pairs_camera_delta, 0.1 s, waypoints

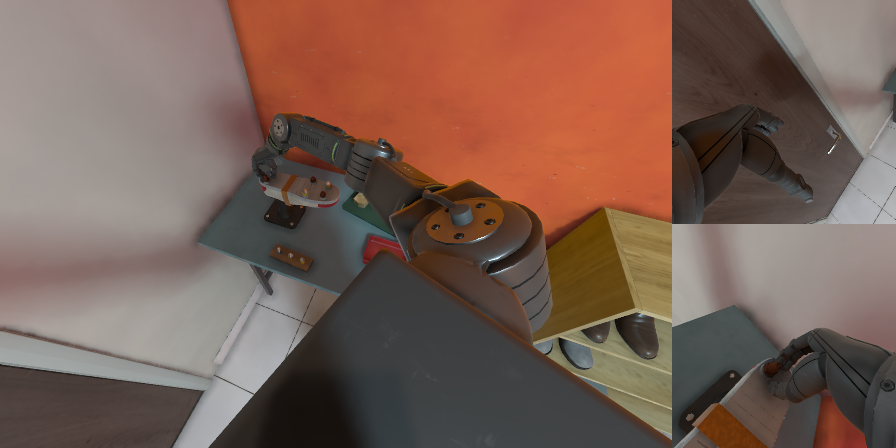R -217 -155 809, 0 58 81, -98 -18 13, 23, tips 12 21 105, 20 57 105, 6 57 105, -8 34 56, -18 33 50. L -520 145 -141, 0 58 81, 76 53 -38, 81, tips 13 10 103, 18 -89 104, 3 -89 105, -11 -90 102, -24 -88 86. Base. Head -50 54. Camera 1523, 0 -58 -81

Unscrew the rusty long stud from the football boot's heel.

R: position x=-2 y=+10 z=-8 rotation rx=+1.0 ry=+1.4 rz=+1.4 grip=-1 thumb thumb_x=+0 thumb_y=+0 thumb_z=+0 middle middle_x=+0 middle_y=+0 middle_z=+0 ring ring_x=+0 ring_y=+0 ring_z=+0 little little_x=+1 little_y=+0 little_z=+0 | L: position x=+0 y=+0 z=+0 | base forward=+0 left=+0 turn_left=+0.0 | head pan=+0.3 tilt=-0.1
